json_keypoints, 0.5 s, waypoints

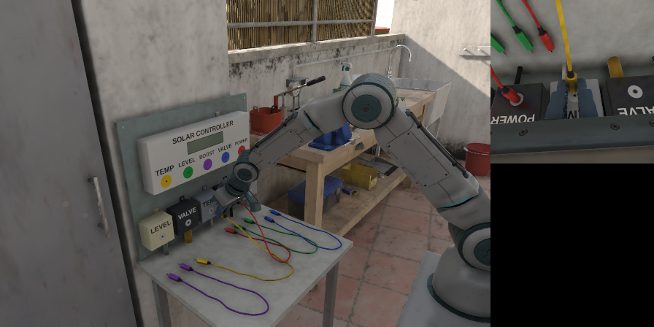R 717 101 98, 54 -6 -84, 10 100 -1, 12. Base. Camera 97 787 637, 56 -74 -38, -80 -59 -3
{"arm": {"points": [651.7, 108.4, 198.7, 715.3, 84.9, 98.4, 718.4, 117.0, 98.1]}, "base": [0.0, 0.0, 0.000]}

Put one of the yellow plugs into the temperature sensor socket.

{"arm": {"points": [667.7, 107.1, 203.1, 724.3, 90.9, 98.0, 726.3, 111.0, 97.9]}, "base": [0.1, 0.0, 0.000]}
